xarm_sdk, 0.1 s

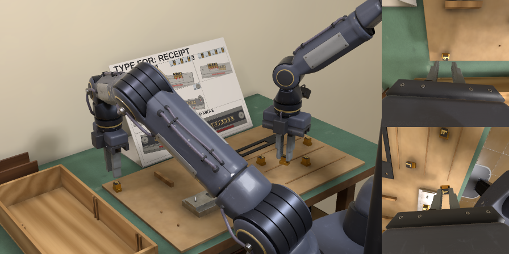R 362 -140 97, 0 0 -100, -94 -33 0, 15. L 610 223 73, 0 0 -100, -100 8 0, 29. Base. Camera -537 820 803, 73 -53 -43, -60 -80 -2
right.set_servo_cartesian([362.4, -139.7, 96.9, -180.0, -0.1, -70.7])
right.set_gripper_position(117)
left.set_servo_cartesian([609.9, 222.6, 73.0, 179.8, -0.1, -94.8])
left.set_gripper_position(225)
base.move(0.0, 0.0, 0.0)

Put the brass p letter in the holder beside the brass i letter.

right.set_servo_cartesian([361.5, -141.5, 97.4, -180.0, 0.0, -86.6])
right.set_gripper_position(62)
left.set_servo_cartesian([609.7, 222.7, 73.1, 179.8, -0.1, -94.8])
base.move(-0.1, 0.1, 0.0)
